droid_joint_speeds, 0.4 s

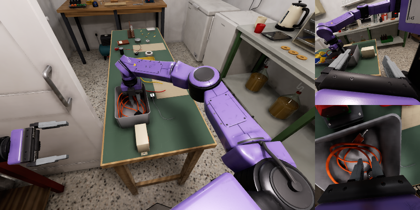R joints 96 21 72 57 71 104 24, 623 -174 54, -9 -5 -99, -38 -92 8, 26. L joints 127 55 32 105 39 -76 60, 447 127 190, -19 -97 -17, -89 24 -40, 94. Torso joints 728. Base. Camera 120 -37 592, 59 -31 -74, -47 -88 0

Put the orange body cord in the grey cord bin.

[0.33, -0.04, -0.05, -0.07, 0.04, 0.35, -0.24, 0.72, 0.00, 0.00, 0.00, 0.00, 0.00, 0.00, 0.00, 0.00, 0.000, 0.000, 0.000, 0.000]
